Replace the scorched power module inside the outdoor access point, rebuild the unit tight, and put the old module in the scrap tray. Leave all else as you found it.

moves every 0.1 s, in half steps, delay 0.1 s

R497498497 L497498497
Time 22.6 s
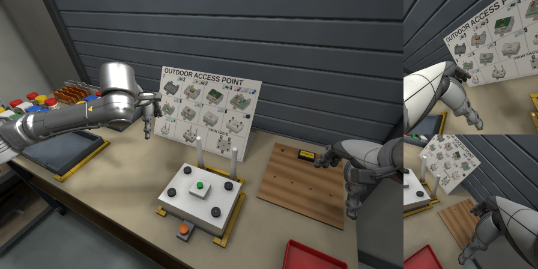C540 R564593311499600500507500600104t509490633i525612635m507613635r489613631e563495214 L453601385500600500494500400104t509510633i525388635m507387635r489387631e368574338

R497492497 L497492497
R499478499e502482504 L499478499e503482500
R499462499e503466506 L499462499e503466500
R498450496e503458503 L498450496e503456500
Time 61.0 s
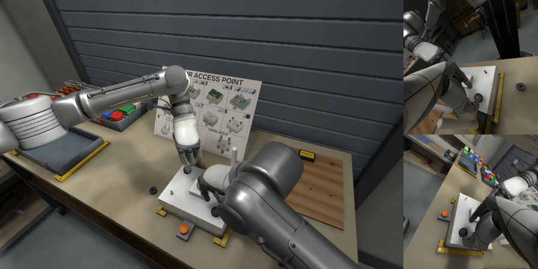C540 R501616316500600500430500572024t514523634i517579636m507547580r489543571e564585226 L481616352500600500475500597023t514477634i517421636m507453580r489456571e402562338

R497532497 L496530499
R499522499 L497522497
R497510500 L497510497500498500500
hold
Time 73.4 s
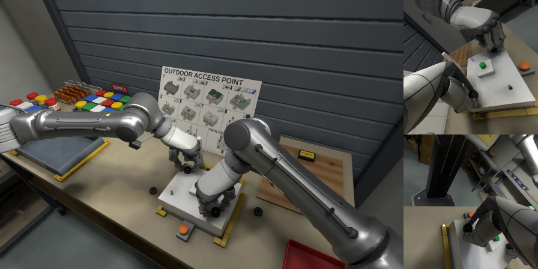C540 R501623316500600501406500466011t515531634i516570635m507547571r489544563e559579249 L482622352500600500401500515011t515469634i517431635m507453573r489456564e371569343

Ri500503500
Rt500498500
Rt500498500i500501500m500500502r500500502 Li500501500
R497498500500502500500i500499500r500499505 L497498500500508500500
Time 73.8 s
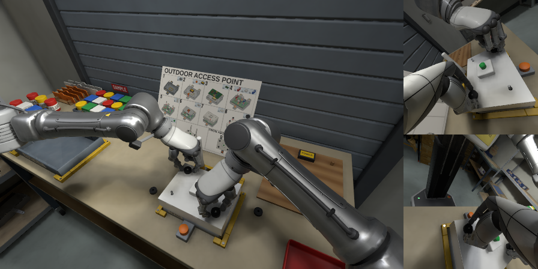C540 R501622316500600501406500466015t515529634i516573635m507547571r489544563e559579249 L482622352500600500401500516013t515470633i517429635m507453573r489456564e371569343

R497498500500516500500i500499500m500500502r500499506 L497498500500542500500
R497498500500528500500m500500502r500499505 L497498500500580500500
R497498509500522500500t500501500m499500502r500500503 L500496497500600500500t499502501i499499500m500500507r500501507
R496496519t500501501m499500502r500500502 L500496494500602500500t500496500i500505499m500500506r500500506
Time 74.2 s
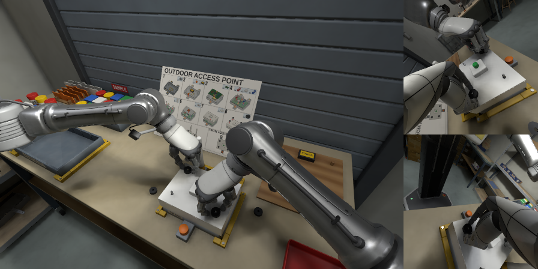C540 R501622316500600500402500478016t515528633i516572635m507547574r489543570e560579247 L482623353500600501415499553012t515470633i517429635m507453573r489456564e376567343

R505496521500502500500m500500502 L488496489497570500500t500490498i501511497m500500501r500499502
R516496512m500500502 L475494485t500501501i500498501m500499502r500500502
R513496477m500500502 L470494491i499494501
R502496442m500500502 L475496504t499503501
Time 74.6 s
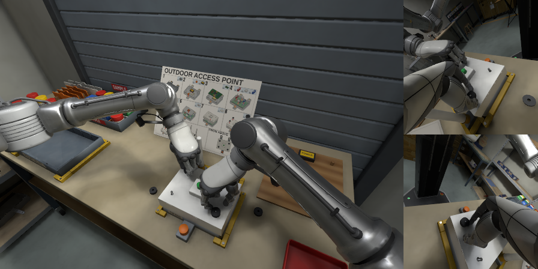C540 R504622320500600500402500480015t515529634i516573635m507547576r489543571e559579248 L479622351500600500443500582011t515469634i517431635m507453578r489456570e387566342

R484498444m500500502 L508496524500500500500
R468500473m500500502 L542496534i500501500
R470500521m500500502 L550500514
R485500557m500500502 L533502482e535492492
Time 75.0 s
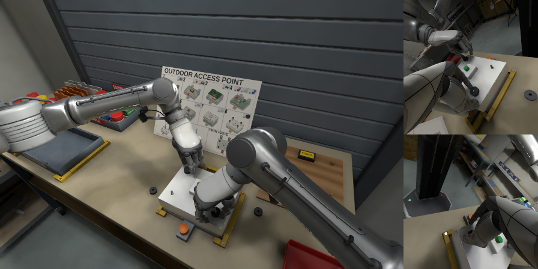C540 R500622311500600500402500480016t515528635i516573635m507547579r489543571e562579242 L483621355500600499443501582017t515472635i516425636m507453580r489457571e392565340

R508498554 L491500459
R528496523 L452496455
R526496475 L445496479t500498499
R511496439 L464496513t501493499
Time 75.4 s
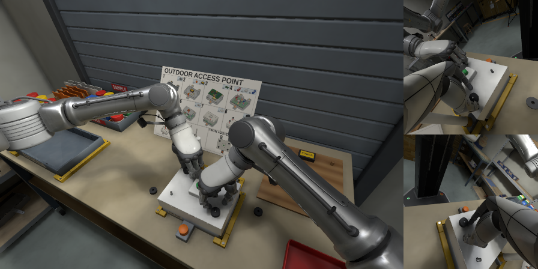C540 R503622320500600500402500480015t515529635i516573635m507546580r489543571e559579249 L480622349500600500443500582020t514476635i516427635m507453580r489457571e389565341

R487498444 L503496538
R468500476 L540498542t500499500
R468502522i500499500 L547500517
R485500557 L530502482
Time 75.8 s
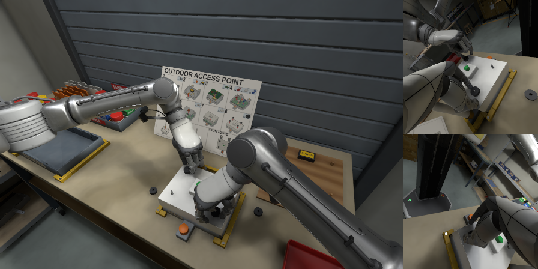C540 R500622311500600500402500480015t515529635i516573635m507547580r489543571e562579242 L483622355500600499443501582015t515471634i516426636m507453580r489457571e393565340

R508498554 L491500459e478504506
R528496523t501504499 L453496454
R526494475 L447494478
R511496439t500500499 L462496511t501494499
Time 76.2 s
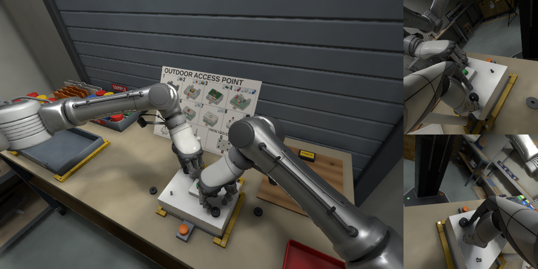C540 R503622320500600500402500480015t515529634i516573635m507547580r489543571e559579249 L480622349500600500443500582019t514476635i516427635m507453580r489457571e389565341

R487500444t500499500 L503498538
R467500474 L540500542
R468500522 L547500517
R485500560 L532500480
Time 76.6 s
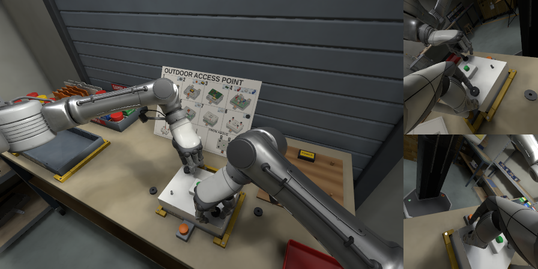C540 R499622311500600500402500480015t515528634i516573635m507547580r489543571e561580242 L483622355500600499443501582015t515471634i516426636m507453580r489457571e392565340

R508498554 L493498458e478502506
R528496520t501504500 L455496455
R526494475 L445496479t500498500
R511496439 L462496511t501493499
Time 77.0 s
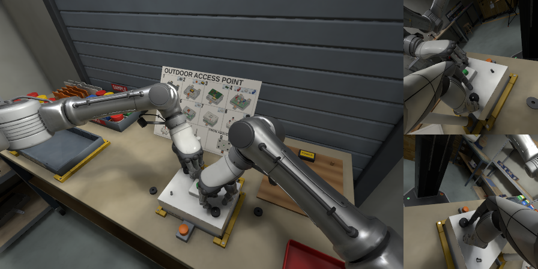C540 R503622320500600500402500480015t515528634i516573635m507547580r489543571e559580249 L480622349500600500443500582020t514476635i516427635m507453580r489457571e389565341

R488500445 L503496538
R468500476 L540500542t500499500
R468500522t500499500 L547500517
R484500559 L530500482t500501500
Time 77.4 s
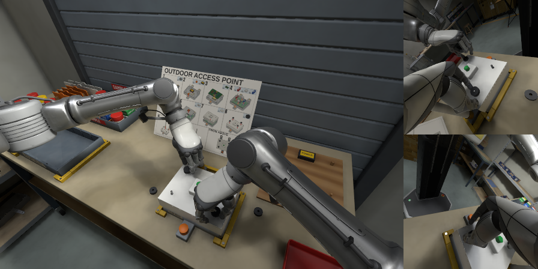C540 R500622311500600500402500480015t515529634i516573635m507547580r489543571e561580242 L483622355500600499443501582015t515471634i516426636m507453580r489457571e393565340

R506498555 L491498459
R528496523t501504499 L453498454e435506516
R527494474 L447496478
R512496437 L462496511t501494499
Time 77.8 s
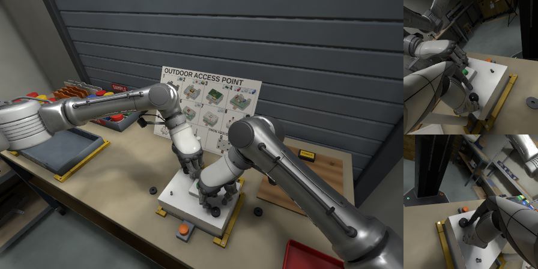C540 R503622320500600500402500480015t515528634i516573635m507547580r489543571e559580249 L480622349500600500443500582020t514476635i516427635m507453580r489457571e389565341

R487500444 L503496538
R467500477 L538500544t500499500
R470500524e484504537 L547500517
R485500557e477500555 L532500480
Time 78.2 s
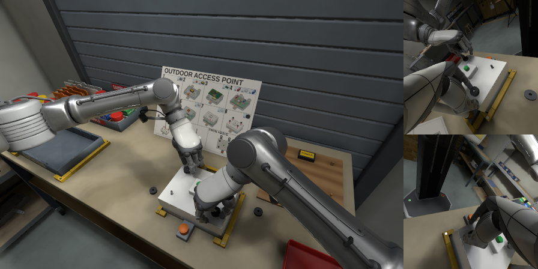C540 R500622311500600500402500480015t515529634i516573635m507547580r489543571e561580242 L483622355500600499443501582016t515471634i516426636m507453580r489457571e392565341

R506498552 L493498458
R528496523 L455496455
R527494476 L445496479
R511496439 L462496511t501493499
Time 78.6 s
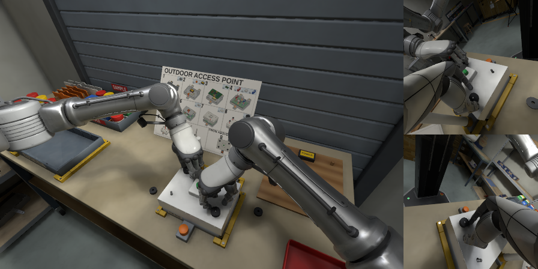C540 R503622320500600500402500480015t515529634i516573635m507547580r489543571e559579249 L480622349500600500443500582020t514476635i516427635m507453580r489457571e389565341

R487500444 L503498538
R468500476 L540500542t500499500e579484483
R471500522 L547500517
R491500554 L532500483t500501500
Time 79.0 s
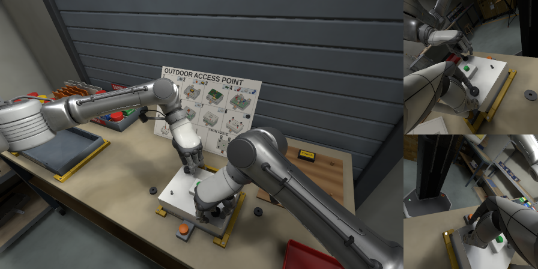C540 R500622311500600500402500480015t515529634i516573635m507547580r489543571e561579242 L483622355500600499443500582015t515471634i516426636m507453580r489457571e392565340

R501498537 L489498465
R505496494 L452496464
R505494477 L461496483
R502496486 L496496507t501496500
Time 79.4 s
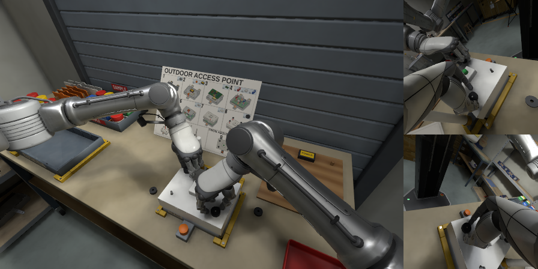C540 R501622316500600500402500480015t515529634i516573635m507547580r489543571e560580247 L480622350500600500443500582018t515474634i516427635m507453580r489457571e389565341

L512498514
Lt500499500
L499500501
hold
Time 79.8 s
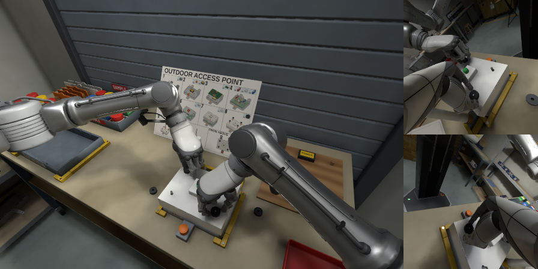C540 R502622316500600500402500480015t515529634i516573635m507547580r489543571e560579245 L482622352500600500443500582015t515472634i516427635m507453580r489457571e390565341

hold
hold
hold
R500498497 L499498499
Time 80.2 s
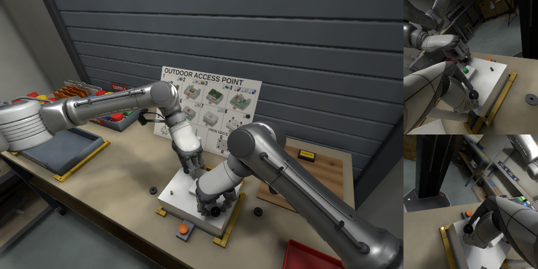C540 R501622315500600500402500480015t515529634i516573635m507547580r489543571e560579245 L482622352500600500443500582015t515471634i516427635m507453580r489457571e390565341

L497496497
L497496497
hold
hold
R493498513 L485498489
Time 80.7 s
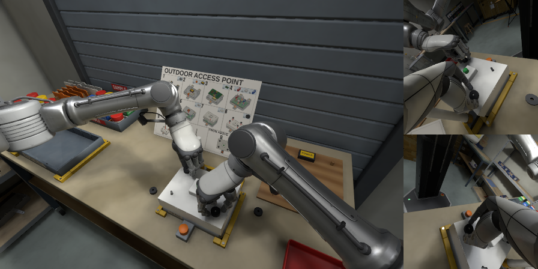C540 R502622315500600500402500480015t515529634i516573635m507547580r489543571e560579245 L482622352500600500443500582015t515472634i516427635m507453580r489457571e390565341

R492498526 L474498484
R502498524 L472498495
R516498509 L479498511
R517498472 L514498526e539488493
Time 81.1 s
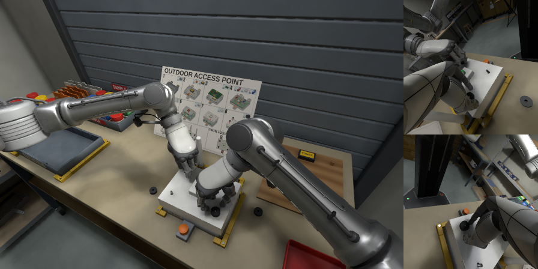C540 R502622319500600500402500480015t515529634i516573635m507547580r489543571e559580248 L478622351500600500443500582015t515472634i516427635m507453580r489457571e386566342

R505498442 L542498534
R484500447 L547498508
R465500479 L530500473
R464498527 L489498457
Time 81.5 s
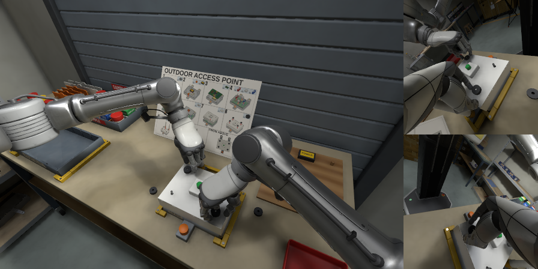C540 R503622312500600500402500480015t515529634i516574636m507547580r489543571e562579242 L483622356500600499443501582016t515472634i516425636m507453580r489457571e395564340

R481496559 L452498458
R507496551 L444500486
R532496516 L464498518t502490499
R533498471t500501500 L507496537t501496499
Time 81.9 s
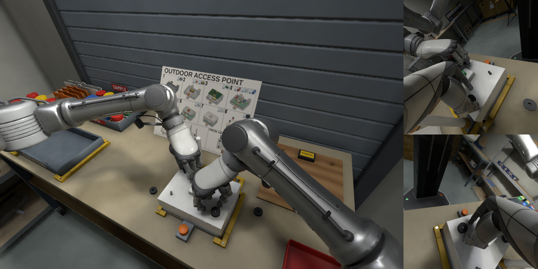C540 R499622319500600500402500480016t515527634i516573635m507547580r489543571e558580249 L480622349500600500443500582021t514477635i516427635m507453580r489457571e386566342

R515500440 L544498538t500499500
R485500448 L548498510t500501500e567486483
R464500480 L530500476i500505499
R464498527 L487498458i500501500
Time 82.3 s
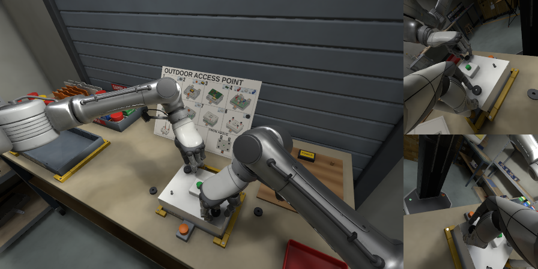C540 R503622311500600501402500481015t515529634i516573635m507547580r489543571e562579241 L485622355500600499443501582015t515471634i516427636m507453580r489457571e395564340

R481496559 L452498458
R507496551 L444500486
R532496516 L462498517t502490499
R533498471e517490470 L507496537t501496500
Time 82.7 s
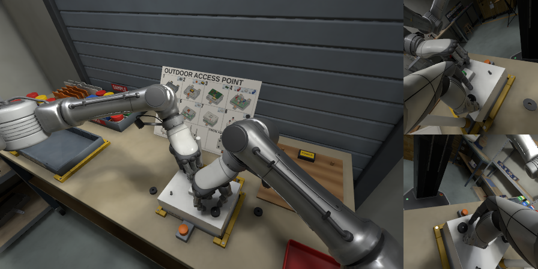C540 R499622320500600500402500480016t515528634i516573635m507547580r489543571e558580249 L479622349500600500443500582018t514474634i516427636m507453580r489457571e386566342

R513500439e522490455 L544498538t500499500
R485500448 L548498510
R464500480 L529498475t500501500i500505499
R461496527 L487498458e473502508
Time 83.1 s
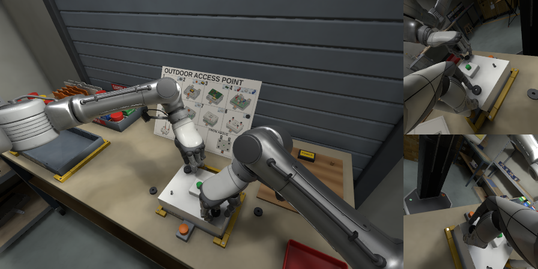C540 R503622311500600500402500481015t515529634i516573635m507547580r489543571e562579241 L485622355500600499443501582015t515471634i516426636m507453580r489457571e395564340

R481496559 L452498461501500499500
R510496551 L446500485
R533496517 L462498517t502491499i500499500
R533498471 L507496539
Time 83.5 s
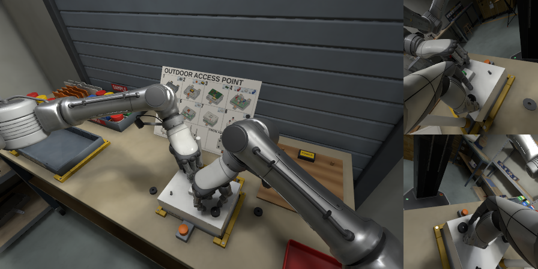C540 R500622320500600500402500480016t515528634i516573635m507547580r489543571e558580249 L479622349500600500443500582018t514474635i517428635m507453580r489457571e386565342

R512500440 L544498538t500499500
R485500448 L547498508i499504500
R464500480 L529500475i499506499
R461498527 L487498458i500502500
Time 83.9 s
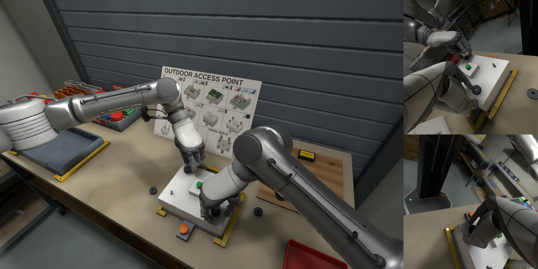C540 R503622311500600501402500481015t515529634i516573635m507547580r489543571e562579241 L485622355500600499443500582015t515471634i517426636m507453580r489457571e395564340

R479496557 L452498458e438504516
R509496549 L446500485
R533496517 L464498518t502491499
R533498471 L508496538t501496499
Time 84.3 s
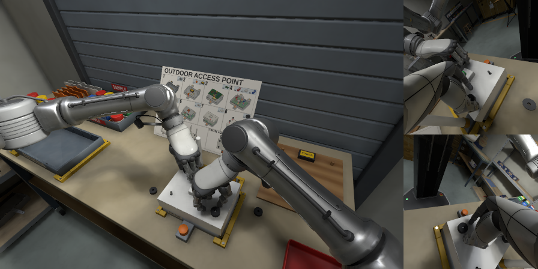C540 R499622320500600500402500480016t515528634i516573635m507547580r489543571e558580249 L479622349500600500443500582018t514474635i517427636m507453580r489457571e386565342

R512500440 L544498538t500499500
R485500448 L548498510t500501500i499503499
R464500480 L529500475i500505499
R464498527 L486498457
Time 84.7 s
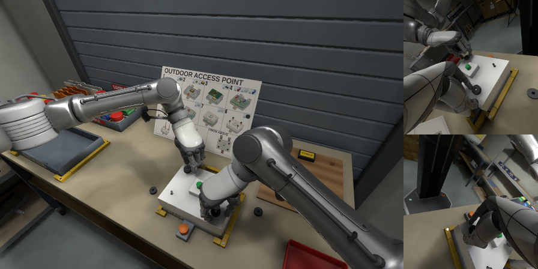C540 R503622311500600501402500481015t515529634i516573635m507547580r489543571e562579241 L485622355500600499443500582015t515471634i517427636m507453580r489457571e395564340

R482496557 L452498458
R507496551 L446498485t501495499e450500513
R530496517 L464498518t502491499
R533498471 L507496539
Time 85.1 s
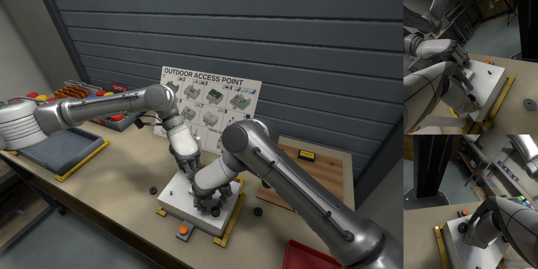C540 R499622320500600500402500480016t515528634i516573635m507547580r489543571e558580249 L479622349500600500443500582018t514474635i517428635m507453580r489457571e386565342

R513500439 L544498538t500499500i499500500
R485500448 L548498510
R464500480 L529500475
R464498527 L487498458
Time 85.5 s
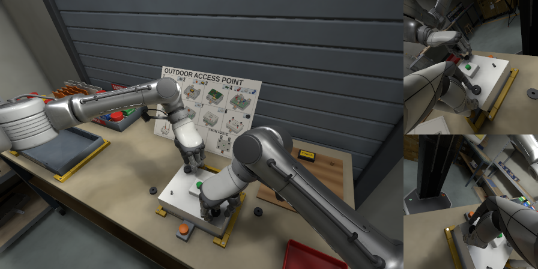C540 R503622311500600501402500481015t515529634i516573635m507547580r489543571e562579241 L485622355500600499443500582015t515471634i516426636m507453580r489457571e395564340

R481496559 L452498458
R507496551 L446500485
R532496516 L464498518t501491499e485496505
R533498471e519486471 L508496538
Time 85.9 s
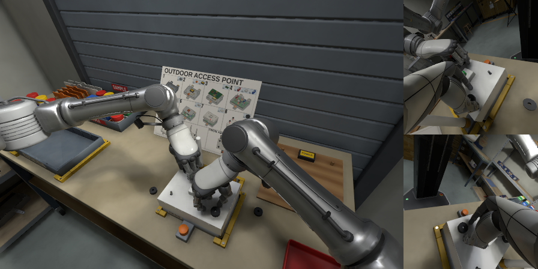C540 R499622320500600500402500480016t515528634i516573635m507547580r489543571e558580249 L479622349500600500443500582018t514474635i516427636m507453580r489457571e386565342

R515500440 L544498538t500499500
R485500448 L548498510
R464498480 L527500476t500501500i501505499
R467498527 L485498464i500501500
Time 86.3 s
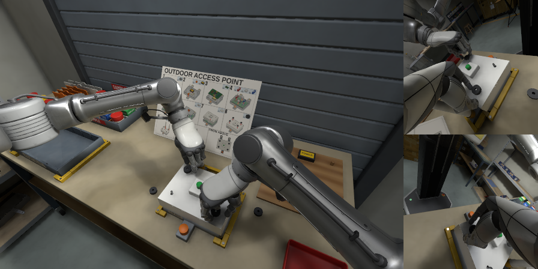C540 R503622311500600501402500481015t515529634i516573635m507547580r489543571e562578241 L485622355500600499443500582015t515471634i516427636m507453580r489457571e395564340

R488496554 L451498468
R501496531 L464498489
R508498491 L496498510t501493499
R512498478 L512496511t500497500
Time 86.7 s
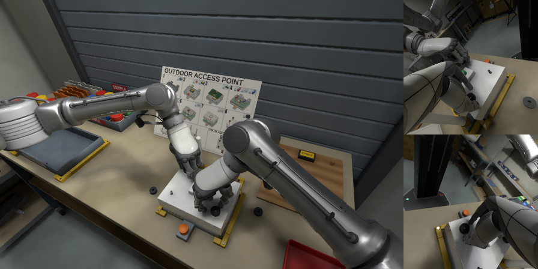C540 R499622318500600500402500480016t515528634i516573635m507547580r489543571e559579248 L480622350500600500443500582017t515473634i516427636m507453580r489457571e387565342

Lt500499500
hold
hold
hold
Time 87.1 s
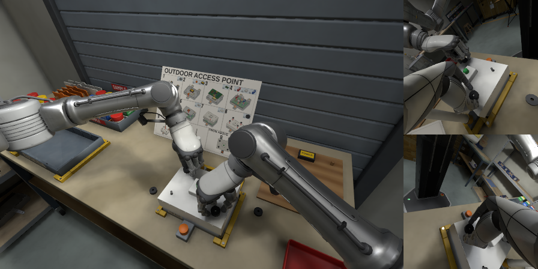C540 R501622315500600500402500480015t515529634i516573635m507547580r489543571e560579245 L482622352500600500443500582016t515472635i516427636m507453580r489457571e390565341

hold
R496498510 L485498489
R495498523 L474498487
R504498523 L470498497e480496506
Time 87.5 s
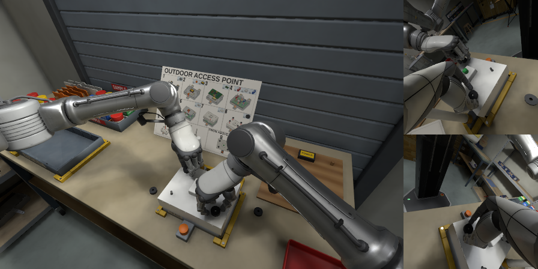C540 R501622317500600500402500480015t515529634i516573635m507547580r489543571e560579246 L481622351500600500443500582016t515472634i516427636m507453580r489457571e389565342

R516498509 L479498511
R516498474 L512498528
R506498443 L542496534
R484500447 L547496508
